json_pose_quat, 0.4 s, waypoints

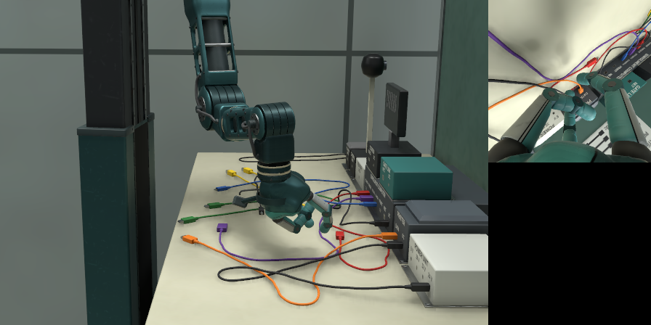R 342 -258 52, 45 51 -73, 48 56 68, 32, tips 0 30 107, 19 11 152, -19 11 152. Base. Camera 393 -1528 480, -14 96 -23, 99 14 1
{"arm": {"position": [0.342, -0.258, 0.052], "rotation": [0.132, 0.326, 0.872, 0.340], "gripper": 0.032, "thumb": [0.000, 0.030, 0.107], "index": [0.019, 0.011, 0.152], "middle": [-0.019, 0.011, 0.152]}, "base": [0.000, 0.000, 0.000]}

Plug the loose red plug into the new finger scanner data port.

{"arm": {"position": [0.373, -0.208, 0.047], "rotation": [0.044, 0.112, 0.930, 0.346]}, "base": [0.000, 0.000, -0.001]}
